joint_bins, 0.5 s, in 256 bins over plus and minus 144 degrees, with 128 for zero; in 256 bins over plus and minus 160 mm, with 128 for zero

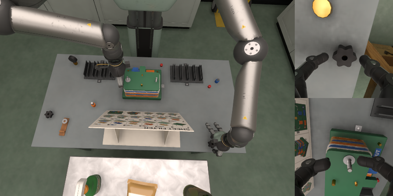R joints 97 28 -113 131 -70 -8 -1, 351 -110 178, 0 0 -100, -98 -20 0, 40, tips 0 -30 128, 23 101 131, 0 28 131, -23 103 129. L joints 77 26 -120 36 -58 20 -69, 644 389 31, 0 0 -100, 100 4 0, 52, tips 0 36 145, 23 -102 129, 0 -34 147, -23 -101 131. Torso joints 862. Base. Camera 742 18 906, -37 1 -93, -2 100 3

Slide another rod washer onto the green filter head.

126 143 123 118 133 126 117 81 128 128 128 128 128 128 128 128 128 128 128 128 127 127 127 125 129 129 128 106 128 128 128 128 128 128 128 128 128 128 128 128 130 128 128 128
